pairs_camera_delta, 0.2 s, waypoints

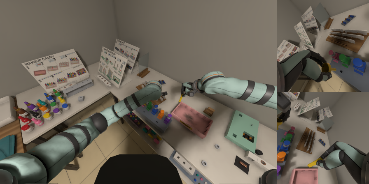R 267 15 556, 0 68 73, -18 -72 67, 0, tips 13 31 104, 14 44 106, 5 37 54. L 43 65 610, 4 75 66, 43 58 -69, 28, tips 13 -18 105, 20 -59 105, 5 -59 106. Base. Head 0 45. Camera 672, 0 -68 -74

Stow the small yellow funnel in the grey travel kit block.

R: position x=+1 y=+0 z=+0 rotation rx=+0.0 ry=+0.1 rz=-0.1 thumb thumb_x=+2 thumb_y=+8 thumb_z=-3 index index_x=+2 index_y=-8 index_z=-3 middle middle_x=+0 middle_y=+0 middle_z=+0 | L: position x=+0 y=+13 z=+16 grip=-15 thumb thumb_x=+0 thumb_y=-8 thumb_z=-1 index index_x=+0 index_y=+3 index_z=-1 middle middle_x=+0 middle_y=+5 middle_z=-1
